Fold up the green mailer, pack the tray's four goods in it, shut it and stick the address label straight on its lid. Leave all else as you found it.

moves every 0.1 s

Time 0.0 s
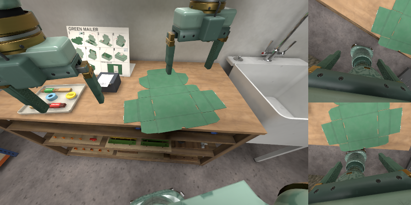C549 R526542316500600500597500523110e594506302 L455549287499600499597501523110e392498252 E487549

R500499499 L500499499
R500496499 L500496499e501493496
R500488498e501486494 L500489498e504481491
R501480497501500500500e501475490 L501480497501500500500e506471487
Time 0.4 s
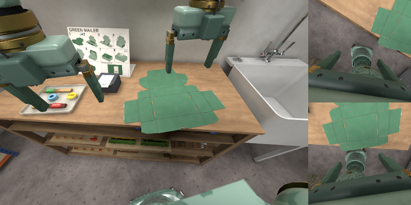C549 R526542317500600500597500522110e594506302 L455548288499600499597501523110e392497251 E487549

R501475497e500471489 L501475497e507467487
R500476499e499472490 L500476499e507469489
R499480502e499475492 L500480502e506473492
R500488502e499483495 L500487502e505481495
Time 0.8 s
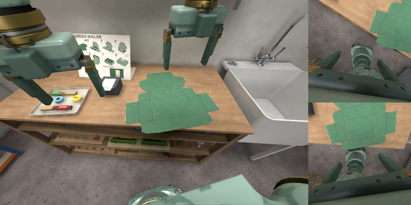C549 R524542322500600501597500523110e593504302 L454549293499600500597501523110e394494252 E487549

R500496501499500500500e499493498 L500495501e503491498
hold
hold
L500499499500500500500
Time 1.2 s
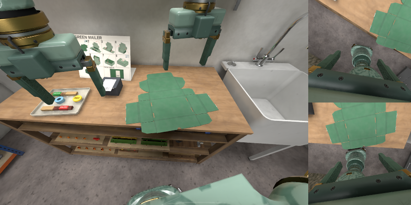C549 R524543322500600500597500523110e592503302 L454549293499600499597501523110e395492251 E487549

hold
B500499498
R500500500 B498496487
B496491470
